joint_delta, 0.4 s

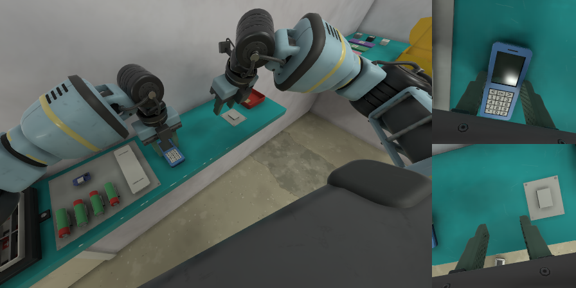R joints 113 49 -68 114 -105 93 48, 543 -212 108, 35 9 -93, 24 -97 0, 43. L joints 114 7 -79 80 -100 97 85, 535 -17 22, 0 -2 -100, 24 -97 2, 46. Torso joints 328. Camera 208 -32 402, 57 -26 -78, -42 -91 0

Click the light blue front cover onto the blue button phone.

R500499500497500499498500 L489499493495491489496491
